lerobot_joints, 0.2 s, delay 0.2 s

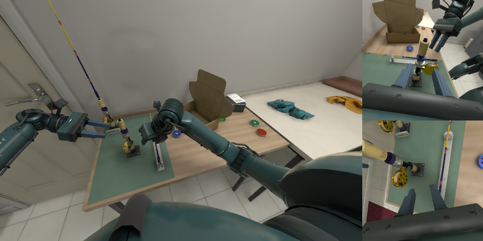R joints 40 14 -43 114 -139 96 44, 450 5 134, 34 42 -84, 34 -89 -30, 35. L joints 55 40 -46 67 -55 87 -82, 523 168 171, -14 -91 -38, -99 16 -1, 46. Torso joints 383. Base. Head -17 41. Camera 110 -25 519, 72 -22 -66, -30 -95 0
{"right_j1.pos": 40.1, "right_j2.pos": 14.4, "right_j3.pos": -42.8, "right_j4.pos": 114.4, "right_j5.pos": -139.5, "right_j6.pos": 96.3, "right_j7.pos": 43.9, "right_grip.pos": 31, "left_j1.pos": 55.0, "left_j2.pos": 40.4, "left_j3.pos": -46.1, "left_j4.pos": 67.4, "left_j5.pos": -54.6, "left_j6.pos": 86.7, "left_j7.pos": -82.3, "left_grip.pos": 42, "t1.pos": 383.4, "forward.pos": 0.0, "left.pos": 0.0, "turn_left.pos": 0.0, "pan.pos": -17.4, "tilt.pos": 41.3}

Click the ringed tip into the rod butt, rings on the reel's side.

{"right_j1.pos": 29.8, "right_j2.pos": 21.1, "right_j3.pos": -41.6, "right_j4.pos": 120.6, "right_j5.pos": -141.4, "right_j6.pos": 93.6, "right_j7.pos": 59.9, "right_grip.pos": 31, "left_j1.pos": 55.0, "left_j2.pos": 40.4, "left_j3.pos": -46.1, "left_j4.pos": 67.5, "left_j5.pos": -54.6, "left_j6.pos": 86.7, "left_j7.pos": -82.2, "left_grip.pos": 42, "t1.pos": 382.2, "forward.pos": 0.1, "left.pos": -0.1, "turn_left.pos": 0.0, "pan.pos": -17.4, "tilt.pos": 41.3}
